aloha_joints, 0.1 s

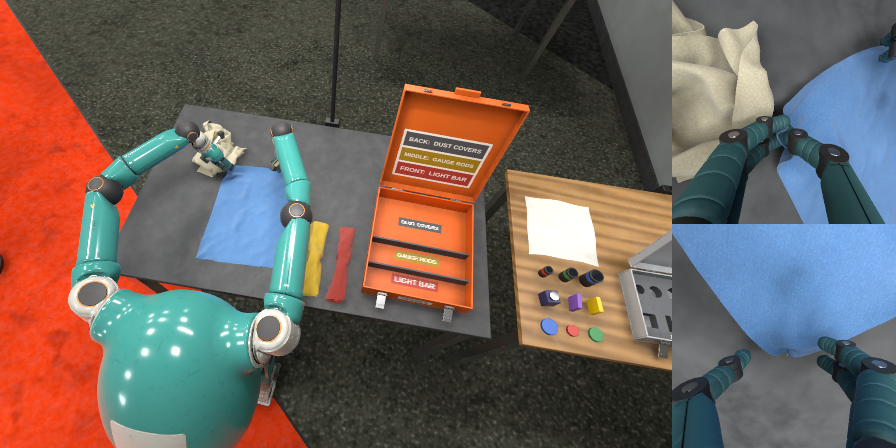R joints 123 29 -70 29 84 -94 -40, 711 -114 35, 4 -3 -100, 40 92 -1, 74, tips 0 -46 146, 12 45 147, -12 45 147. L joints 116 53 -71 66 -80 76 -74, 685 114 43, 16 -31 -94, -41 -89 22, 0, tips 0 1 145, 12 -2 145, -12 -6 147. Torso joints 319. Base. Camera -39 -367 1124, 46 3 -89, 17 -99 5
[2.032, 0.922, -1.240, 1.159, -1.400, 1.323, -1.288, 0.00, 0.000, 0.001, 0.145, 0.012, -0.002, 0.145, -0.012, -0.006, 0.147, 2.150, 0.504, -1.220, 0.503, 1.465, -1.641, -0.697, 0.58, 0.000, -0.046, 0.146, 0.012, 0.045, 0.147, -0.012, 0.045, 0.147, 0.319, 0.000, 0.000, 0.000]

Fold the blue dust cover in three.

[2.028, 0.921, -1.241, 1.159, -1.401, 1.320, -1.289, 0.00, 0.000, -0.027, 0.125, 0.012, 0.018, 0.134, -0.012, 0.018, 0.134, 2.142, 0.523, -1.277, 0.550, 1.502, -1.606, -0.551, 0.59, 0.000, -0.046, 0.146, 0.012, 0.045, 0.147, -0.012, 0.045, 0.147, 0.320, 0.000, 0.000, 0.000]
